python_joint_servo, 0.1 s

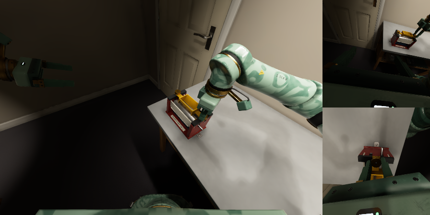R joints 85 42 -68 120 -145 134 156, 431 -170 141, -1 -1 -100, -75 66 0, 28. L joints 68 82 -52 96 -59 64 -79, 538 354 250, 47 -77 -44, -86 -52 0, 110. Torso joints 256. Base. Head 0 50. Camera 178 1 486, 64 0 -77, 0 -100 0
right.servo_j([1.481, 0.733, -1.183, 2.099, -2.527, 2.347, 2.731])
right.gripper.move(0.028)
left.servo_j([1.189, 1.434, -0.902, 1.682, -1.024, 1.125, -1.376])
left.gripper.move(0.110)
torso.move(0.256)
base.move(0.000, 0.000, 0.000)
head.move(0.001, 0.872)

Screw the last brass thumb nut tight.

right.servo_j([1.484, 0.735, -1.185, 2.098, -2.524, 2.346, 2.720])
right.gripper.move(0.038)
left.servo_j([1.189, 1.433, -0.902, 1.683, -1.025, 1.124, -1.375])
head.move(0.001, 0.871)
